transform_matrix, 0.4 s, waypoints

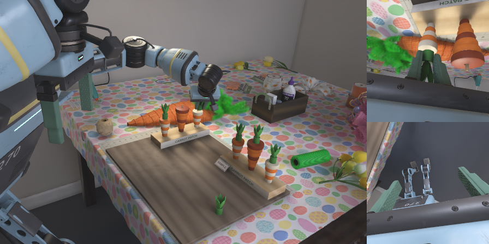R 378 -210 455, 0 0 -100, 0 -100 0, 110. L 556 542 161, -16 56 -81, -96 -27 1, 20. Base. Camera 610 -663 704, -9 88 -46, 99 12 5
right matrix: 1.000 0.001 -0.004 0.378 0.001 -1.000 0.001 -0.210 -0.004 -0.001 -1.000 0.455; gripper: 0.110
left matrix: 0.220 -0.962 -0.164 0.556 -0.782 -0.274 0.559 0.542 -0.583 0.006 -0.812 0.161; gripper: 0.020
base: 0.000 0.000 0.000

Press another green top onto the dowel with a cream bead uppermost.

left matrix: 0.220 -0.962 -0.163 0.549 -0.782 -0.274 0.560 0.569 -0.583 0.004 -0.813 0.153; gripper: 0.011
